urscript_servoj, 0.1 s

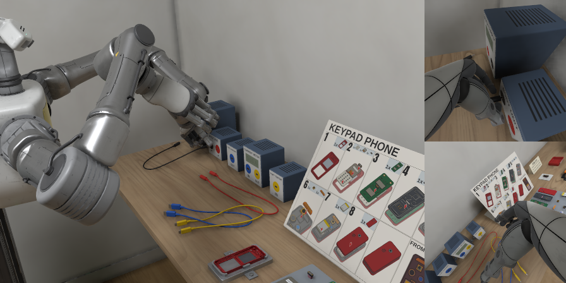R joints 36 93 10 130 -93 91 -54, 466 -299 331, 48 58 -66, 56 -78 -28, 104, tips 9 -10 133, 25 112 135, 7 113 135, -11 113 131. L joints 98 40 -101 96 -106 86 10, 640 130 40, 54 -15 -83, 15 -95 27, 10, tips 17 -32 123, 18 -69 124, 7 -47 80, -11 -43 72. Torso joints 621. Base. Camera 161 -1293 670, 31 87 -38, 93 -36 -8
servoj([0.6314, 1.6152, 0.1659, 2.2690, -1.6299, 1.5797, -0.9419]) # right
rq_move(0) # right
set_thumb([0.009, -0.010, 0.133]) # right
set_index([0.025, 0.112, 0.135]) # right
set_middle([0.007, 0.113, 0.135]) # right
set_ring([-0.011, 0.113, 0.131]) # right
servoj([1.7106, 0.7062, -1.7592, 1.6714, -1.8494, 1.5085, 0.1722]) # left
rq_move(230) # left
set_thumb([0.017, -0.032, 0.123]) # left
set_index([0.018, -0.069, 0.124]) # left
set_middle([0.007, -0.047, 0.080]) # left
set_ring([-0.011, -0.043, 0.072]) # left
set_torso([0.621])
set_base([0.000, 0.000, 0.0000])

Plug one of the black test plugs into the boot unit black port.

servoj([1.7138, 0.7057, -1.7574, 1.7355, -1.8488, 1.5292, 0.2315]) # left
